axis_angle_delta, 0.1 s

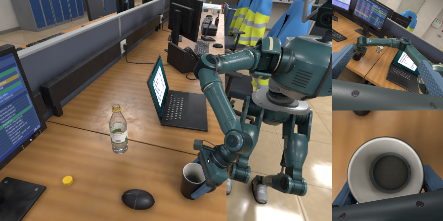R 566 -422 47, 18 -48 -86, -94 -35 0, 81. L 321 97 457, 26 -96 -7, -93 -27 24, 110. Camera 970 -455 608, -80 -15 -58, -23 97 7

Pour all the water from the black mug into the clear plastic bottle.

right gripper: 4.1
left position: 0.0 0.0 0.0
